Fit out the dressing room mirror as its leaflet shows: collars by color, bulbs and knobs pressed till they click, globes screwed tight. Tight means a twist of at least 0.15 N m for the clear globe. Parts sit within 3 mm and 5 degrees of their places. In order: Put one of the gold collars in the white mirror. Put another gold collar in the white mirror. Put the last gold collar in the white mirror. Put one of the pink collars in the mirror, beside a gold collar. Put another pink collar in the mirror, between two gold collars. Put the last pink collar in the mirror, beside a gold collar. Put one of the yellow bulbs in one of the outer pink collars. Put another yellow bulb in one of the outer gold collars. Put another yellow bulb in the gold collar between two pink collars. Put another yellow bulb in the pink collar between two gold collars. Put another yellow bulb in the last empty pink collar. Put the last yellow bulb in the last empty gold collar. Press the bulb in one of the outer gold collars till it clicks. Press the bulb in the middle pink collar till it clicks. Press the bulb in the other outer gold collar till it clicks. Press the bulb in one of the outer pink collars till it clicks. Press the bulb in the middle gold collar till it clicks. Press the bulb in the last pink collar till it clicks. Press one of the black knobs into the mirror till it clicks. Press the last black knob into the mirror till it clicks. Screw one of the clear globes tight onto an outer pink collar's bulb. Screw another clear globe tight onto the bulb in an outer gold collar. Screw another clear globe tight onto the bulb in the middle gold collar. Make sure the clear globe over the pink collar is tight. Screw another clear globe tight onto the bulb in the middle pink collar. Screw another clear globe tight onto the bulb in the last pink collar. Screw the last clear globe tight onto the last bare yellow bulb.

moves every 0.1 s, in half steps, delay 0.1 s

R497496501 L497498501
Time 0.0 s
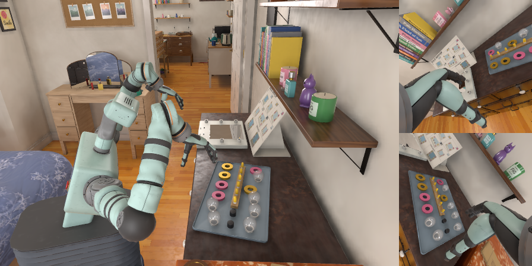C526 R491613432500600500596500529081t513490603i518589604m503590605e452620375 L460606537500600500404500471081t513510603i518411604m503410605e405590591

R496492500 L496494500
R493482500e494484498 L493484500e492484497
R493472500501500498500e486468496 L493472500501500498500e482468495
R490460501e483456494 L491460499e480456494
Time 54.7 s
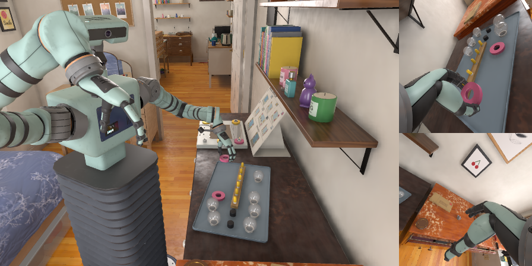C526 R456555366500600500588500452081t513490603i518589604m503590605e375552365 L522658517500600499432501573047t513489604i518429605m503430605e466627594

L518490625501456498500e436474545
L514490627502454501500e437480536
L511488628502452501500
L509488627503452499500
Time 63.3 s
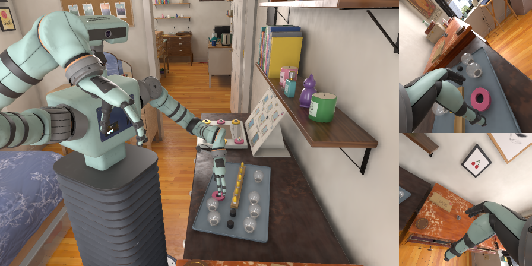C526 R456555366500600500588500452081t513490603i518589604m503590605e375552365 L510664468500600500484500599081t513509604i518412604m503412605e485637558

L499534502t500493501i500507501m500504500
L499534502t499495500i500504500m500505500
L497526501t499496500i500504500
L498518503t500496500m500505500
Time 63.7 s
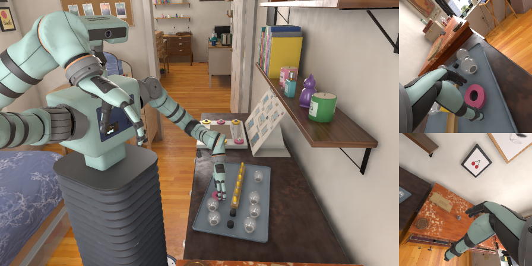C526 R456555366500600500588500452081t513490603i518589604m503590605e375552365 L511670468500600500484500599071t513501605i518419606m503416605e483640558

L498508503t500496500i500504500m500505500
Lt500496500i500504500m500505500
Lt500496500i500504500m500505500
Lt500496500i500504500m500505500
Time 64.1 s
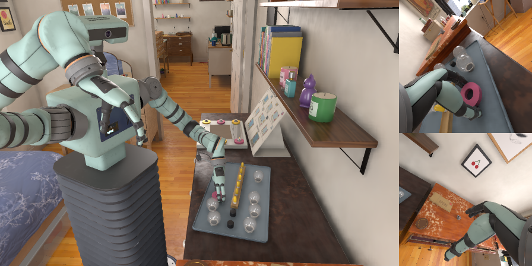C526 R456555366500600500588500452081t513490603i518589604m503590605e375552365 L510674468500600500484500599060t513496605i518425606m503423605e481641558

Lt500496500i500504500m500505500
Lt500496500i500504500m500505500
Lt500496500i500504500m500505500
Lt500501500i500499500m500505500
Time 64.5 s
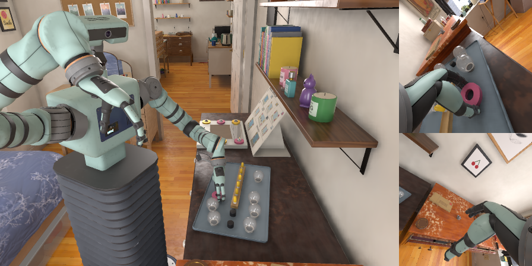C526 R456555366500600500588500452081t513490603i518589604m503590605e375552365 L510674468500600500484500599051t513492605i518429606m503429605e481641558

Lt500499500i500500499m500501500
Lt500493500i500504500m500501500
Lt501485498i500508499m500503499
Lt501482498i500510500m500505499
hold
Lt501483498i499512499m500508499
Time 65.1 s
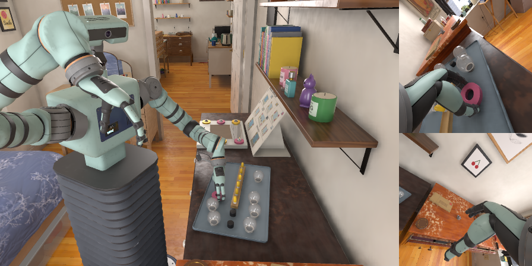C526 R456555366500600500588500452081t513490603i518589604m503590605e375552365 L510674468500600500484500599048t513490605i518430605m503431605e481641558

L499494502
L499476502
L498454506
L497434531500496500500
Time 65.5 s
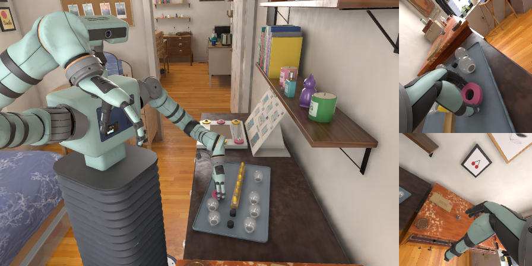C526 R456555366500600500588500452081t513490603i518589604m503590605e375552365 L510671468500600500484500599047t513490605i518431605m503431606e482640558

L493422560499492502500e509470553
L489434592499486502500e488470582
L486456619500480500500e465466608
L484474632502476501500e444462618
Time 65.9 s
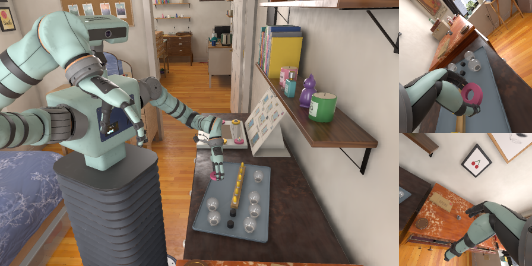C526 R456555366500600500588500452081t513490603i518589604m503590605e375552365 L509657483500600499475501597047t513490605i518431605m503432606e483634570

L483484634502474501500e429458616
L483488634502474501500e413454611
L483490634502472501500e398452596
L484490632502472501500e386454582
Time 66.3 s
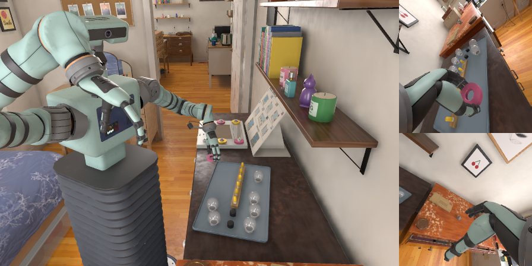C526 R456555366500600500588500452081t513490603i518589604m503590605e375552365 L506653513500600499457501590047t513490605i518431605m503432606e467625595

L483488634502472501500t500483498e380458566
L483488634502472501500e377464548
L483490634503472499500e378466531
L485490635503474499500e385470517
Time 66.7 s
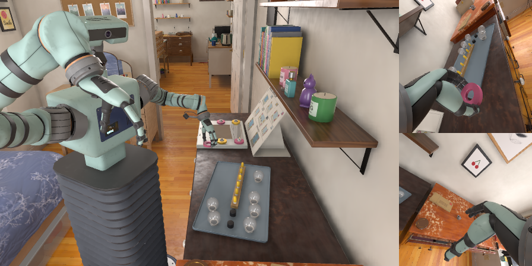C526 R456555366500600500588500452081t513490603i518589604m503590605e375552365 L503651538500600499441501581047t513490605i518431605m503432606e441616610

L485488635503476499500e397474505
L485488628502478501500e415476500
L486490612502482501500
L490492583503488499500
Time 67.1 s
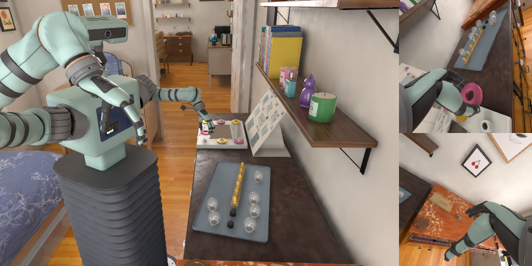C526 R456555366500600500588500452081t513490603i518589604m503590605e375552365 L500649569500600499426501568047t512490605i518431605m503432606e418611612

L493494555503492499500
L496496528
L499498509502498501500
L499498502
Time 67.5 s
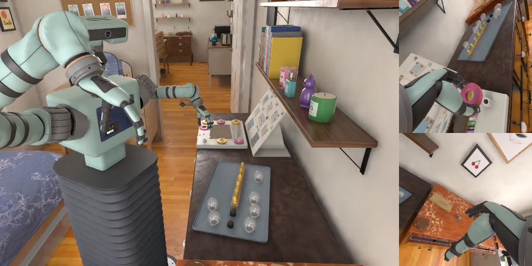C526 R456555366500600500588500452081t513490603i518589604m503590605e376552365 L499648579500600500423501564047t512490605i518431605m503432606e411608612

hold
L497500501
L500512500
L501528498
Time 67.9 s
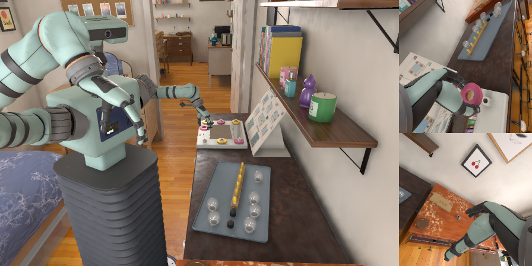C526 R456555366500600500588500452081t513490603i518589604m503590605e376552365 L499649579500600500423500564047t512490605i518431605m503432606e411608612

L498548499
L498558499
L500550500e498538480
L500536500
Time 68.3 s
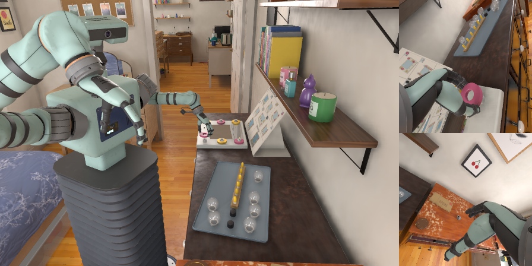C526 R456555366500600500588500452081t513490603i518589604m503590605e376552365 L499660579500600500423500564047t512490605i518431605m503432606e411614609

L498526499
L497522501
L497518501
L498514499
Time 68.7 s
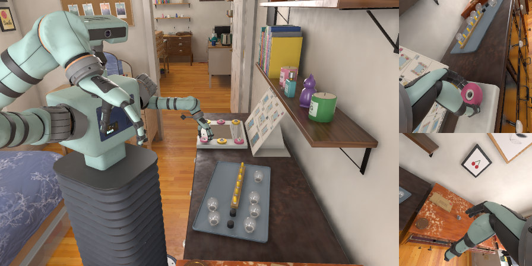C526 R456555366500600500588500452081t513490603i518589604m503590605e375552365 L499667579500600500423500564047t512490605i518431605m503432606e411620606

L500508500
hold
hold
L497498501500498500500t500486498i500508499m501505499
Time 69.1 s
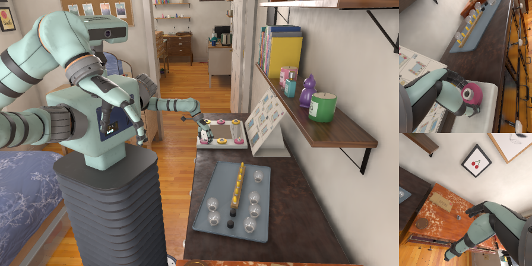C526 R456555366500600500588500452081t513490603i518589604m503590605e375552365 L499669579500600500423500564047t512490605i518431605m503432606e411621605

Lt500495500i500503500m500502500
L500496500500496500500t500501500i500499500m500499500
Lt500501500i500499500m500499500
L499498502500498500500t500502500i500498500m500498500
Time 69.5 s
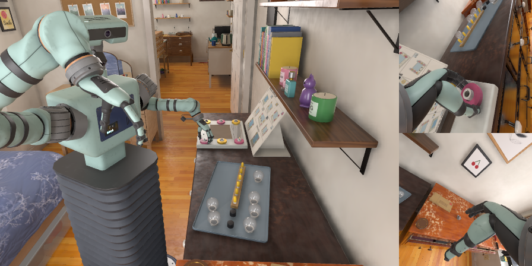C526 R456555366500600500588500452081t513490603i518589604m503590605e375552365 L499669579500600500422500562049t512492605i518430605m503431606e410621605

L499498502500496500500t500502500i500498500m500497500
L498494499t500506500i500494500m500494500
L498488499i500494500m500493500
L500474500
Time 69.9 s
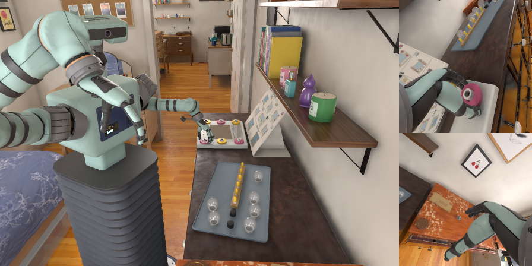C526 R456555366500600500588500452081t513490603i518589604m503590605e375552365 L499668579500600500420500561057t512495605i518426605m503426606e410621605

L502460497
L516452475e524486515
L533452448500498500500
L551466423500496500500
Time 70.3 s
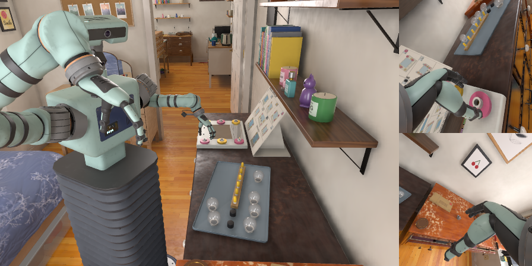C526 R456555366500600500588500452081t513490603i518589604m503590605e375552365 L501660575500600500420500561063t512498605i518423605m503422606e412618608

L565484406498494499500e598520503
L569496399498492499500e607534488
L567500398498492499500e612536474
L567500398498492499500e614534463
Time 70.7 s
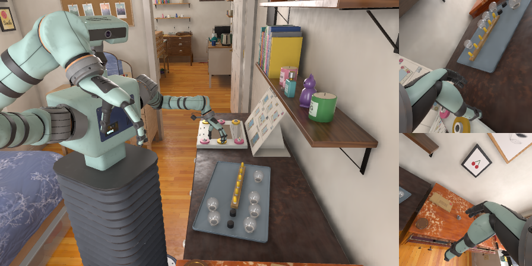C526 R456555366500600500588500452081t513490603i518589604m503590605e375552365 L515657554500600500417500556064t512498605i518423605m503422606e433621608

L567502398500490500500e614534452
L567502398499492497500e608536438
L566502400499492497500e598534427
L559502407498494499500e584530423
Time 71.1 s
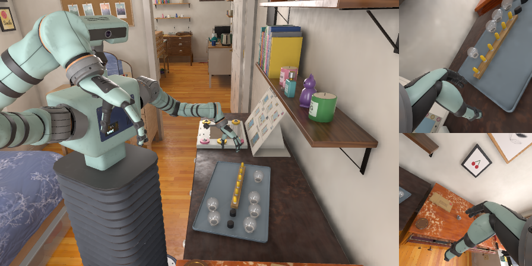C526 R456555366500600500588500452081t513490603i518589604m503590605e375552365 L531659532500600500414500551064t512498605i518423605m503422606e458628598

L552500419498496499500e568524427
L538500441498496499500
L522498462
L509498482
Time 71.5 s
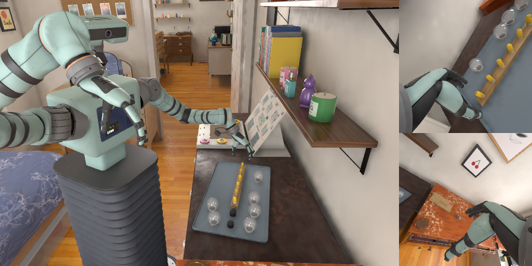C526 R456555366500600500588500452081t513490603i518589604m503590605e375552365 L541659516499600500412499547064t512498605i518423605m503422606e473633583

hold
L497498501
hold
L497500501t501498500i500503500m500502500
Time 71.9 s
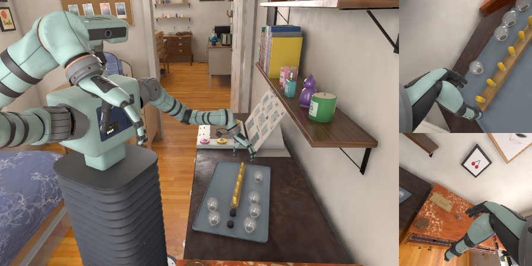C526 R456555366500600500588500452081t513490603i518589604m503590605e375552365 L542659515500600500412500547064t512498605i518423605m503422606e475634581

L499512502t501496500i500505500m500504500
L499526502
L497530501t500496500i500505500m500505500
L497530501t500496500i500505500m500505500
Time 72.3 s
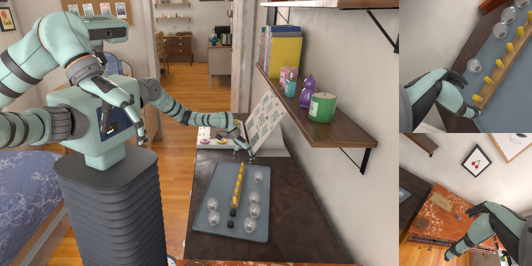C526 R456555366500600500588500452081t513490603i518589604m503590605e375552365 L542664515500600500412500547056t513495605i518427605m503426606e474635581

L499524502t500496500i500505500m500505500
L499516502t500496500i500505500m500505500
L497508501t500496500i500505500m500505500
Lt500496500i500505500m500506500
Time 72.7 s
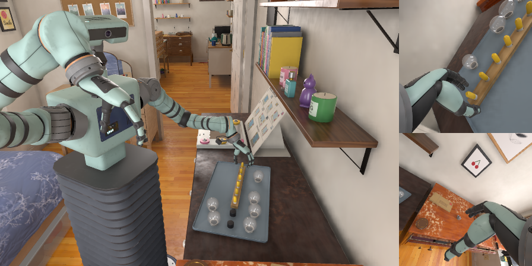C526 R456555366500600500588500452081t513490603i518589604m503590605e375552365 L542669515500600500412500547046t513491605i518433605m503432606e472637580

Lt500496500i500505500m500506500
Lt500496500i500505500m500506500
Lt500496500i500505500m500506500
Lt500496500i500505500m500506500
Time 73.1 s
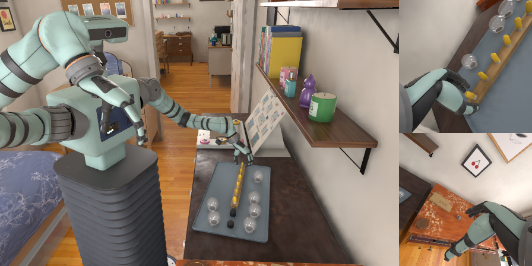C526 R456555366500600500588500452081t513490603i518589604m503590605e375552365 L542669515500600500412500547035t513487605i518439605m503439606e472637580

Lt500495500i500505500m500506500
Lt500495500i500505500m500506500
Lt500495500i500505500m500506500
Lt500495500i500506500m500506500
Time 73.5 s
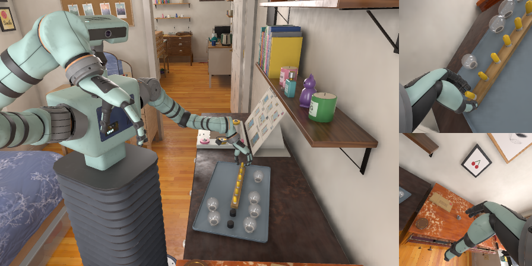C526 R456555366500600500588500452081t513490603i518589604m503590605e375552365 L542669515500600500412500547024t513481605i518445605m503446606e472637580

Lt500495500i500506500m500506500
Lt500494500i500506500m500507500
Lt500494500i500506500m500507499
Lt499494500i500506500m500506499
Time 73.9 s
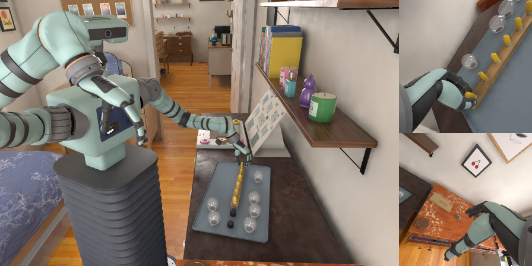C526 R456555366500600500588500452081t513490603i518589604m503590605e375552365 L542669515500600500412500547011t513476605i518451606m503453606e472637580

Lt499494500i500506500
Lt500496499i500503499m500501500
Lt501494498i499504498m501502499
hold
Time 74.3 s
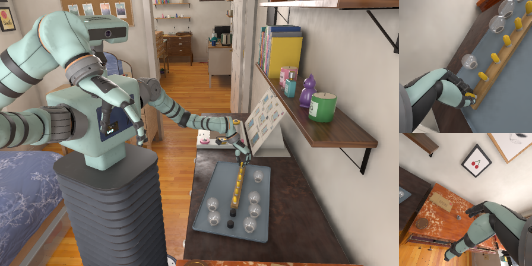C526 R456555366500600500588500452081t513490603i518589604m503590605e375552365 L542669515500600500412500547006t513473605i518454606m503456606e472637580

L499496502
L499486502i500504498
L497476501
L497468501
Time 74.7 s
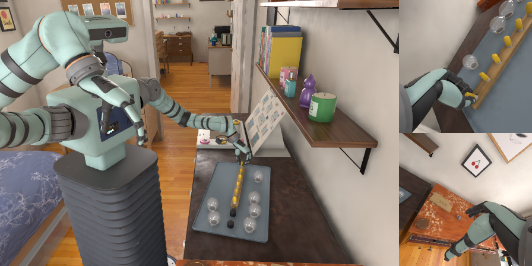C526 R456555366500600500588500452081t513490603i518589604m503590605e375552365 L542667515500600500412500547005t513473605i518454606m504457606e472637580

L500460507500498500500
L502452530500494500500
L503450559500486500500
L504460590500476500500
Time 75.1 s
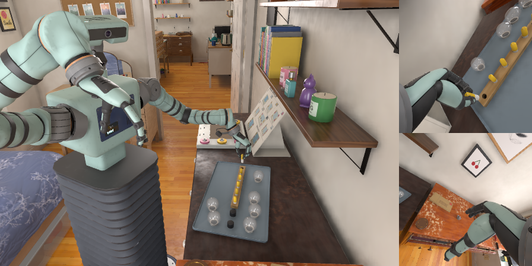C526 R456555366500600500588500452081t513490603i518589604m503590605e375552365 L542658520500600500410500544005t513473605i518454605m504457606e474633583

L506472610500468500500e465480547
L507484619500462500500e460486541
L508492621502460501500e459486538
L507494619503460499500
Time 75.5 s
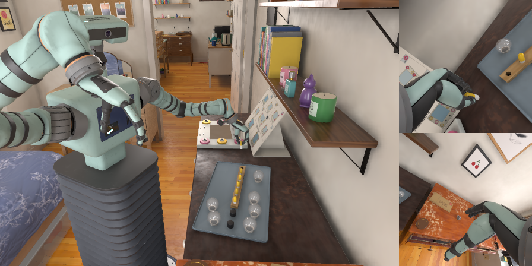C526 R456555366500600500588500452081t513490603i518589604m503590605e375552365 L544653544500600499402500520005t513473605i518454605m504457606e466628593

L509494617503460499500
L507494609502466501500
L504496595500474500500
L503498570501482498500
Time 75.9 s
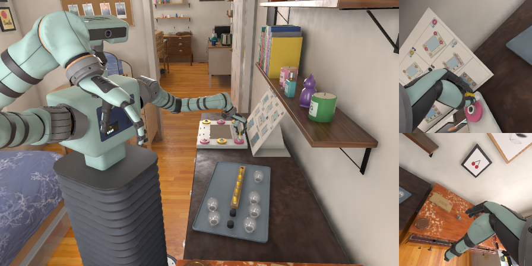C526 R456555366500600500588500452081t513490603i518589604m503590605e375552365 L546653565499600499400499496005t513473605i518454605m504457606e459625600

L501498543503490499500
L500496522
hold
hold
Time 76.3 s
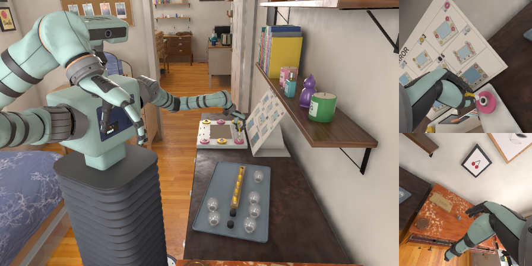C526 R456555366500600500588500452081t513490603i518589604m503590605e375552365 L546653576500600500401500488005t513473605i518454605m504457606e456623602

hold
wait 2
L497498498
hold
hold
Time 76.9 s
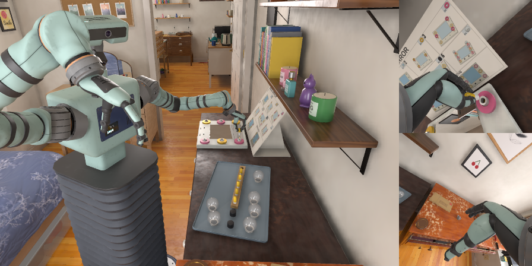C526 R456555366500600500588500452081t513490603i518589604m503590605e375552365 L546653576500600500401500487005t513473605i518454605m504457606e456623602

hold
L500512500505498508500
L503526499509498513500
L503526499506500509500t502494498
L500524500504500505500
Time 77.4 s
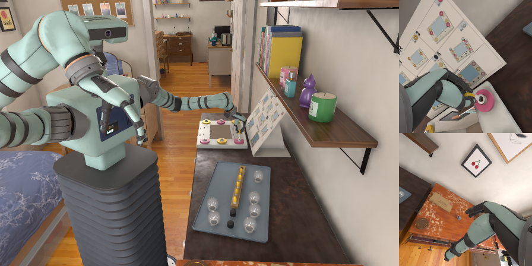C526 R456555366500600500588500452081t513490603i518589604m503590605e375552365 L547656576495600503401495487005t513473605i518454605m504457606e459623601

L498522499501500503500
L497516501
L497508501
hold
